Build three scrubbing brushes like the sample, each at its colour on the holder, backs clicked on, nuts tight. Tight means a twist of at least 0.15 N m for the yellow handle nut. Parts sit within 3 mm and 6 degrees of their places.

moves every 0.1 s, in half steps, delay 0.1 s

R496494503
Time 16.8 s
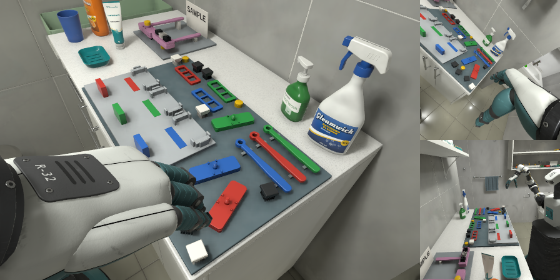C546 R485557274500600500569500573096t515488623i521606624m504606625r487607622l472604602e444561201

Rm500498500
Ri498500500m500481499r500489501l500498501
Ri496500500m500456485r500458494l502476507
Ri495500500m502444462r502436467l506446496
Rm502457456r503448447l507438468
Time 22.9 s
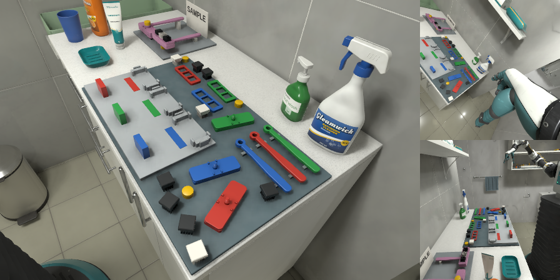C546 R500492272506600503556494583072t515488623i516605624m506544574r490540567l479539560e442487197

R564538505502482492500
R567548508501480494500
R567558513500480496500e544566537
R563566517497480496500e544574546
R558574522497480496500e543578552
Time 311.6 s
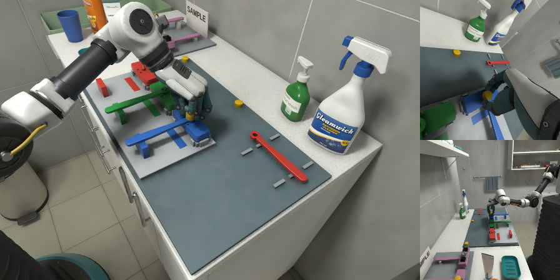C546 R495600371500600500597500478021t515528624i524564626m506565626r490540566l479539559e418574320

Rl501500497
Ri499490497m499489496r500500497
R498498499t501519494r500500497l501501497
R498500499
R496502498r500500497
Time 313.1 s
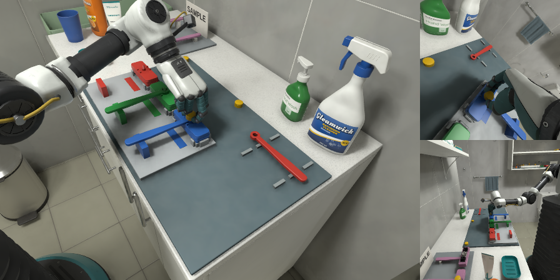C546 R496601372501600500574500433014t507532623i524559625m506564625r490542556l478542551e423564329

Rt515523492m499486494
Ri498492496
Rt515522493m499487495
Rt515521493i497491497
Rt515523491i497489496m500487494
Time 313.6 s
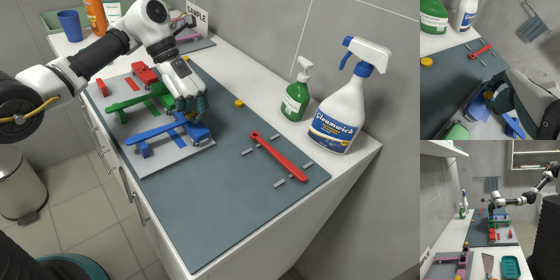C546 R495601371500600500573500432015t510532623i525561625m506563625r490543556l478542551e423564329

Rt514526490i497487496m500486494
R497502501500512500500i497486495
R497502501500528500500t513527489i497485494
R497502501500542500500
R497502501499552502500
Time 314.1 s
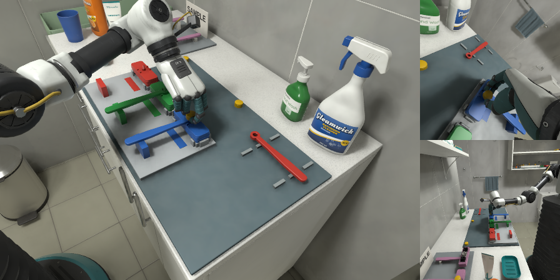C546 R495601371500600500565500424015t511532623i524561625m507563625r490543556l478542551e424561330

R496502498499542502500t514526489i497487495m499484493
R493500496500522500500
R491500496500508500500t508527489i497490497
hold
Rt495518493m498484493
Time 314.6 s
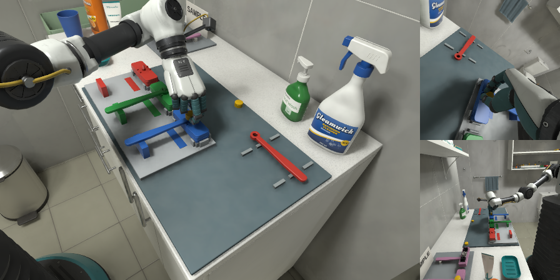C546 R496601371501600500546499411000t527546619i522554623m507560624r490543556l478542551e429552335

Rt492507498i499493498m499489496
Rt491502500i500495499m499492498
Rt490499502i501496499m500494499
Rt490494503i501497499m500496499
Rt491492504i500498499m500497499
Rt491488504i500501499m500500499r500499502l500499501
Rt489479506i500508501m500507501r500499504l501499503
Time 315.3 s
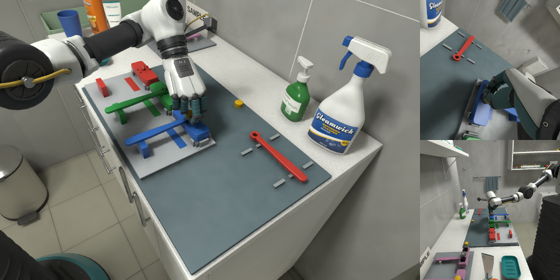C546 R496601370501600500545499411000t527550618i523557625m506558624r490543556l478542551e429551334

Rt489473506i501512501m500511501r500496507l501498507
Rt488471507i501511501m500511501r500498508l500499505
Rt486471505
Rt488483501l500500502
Rt497497500
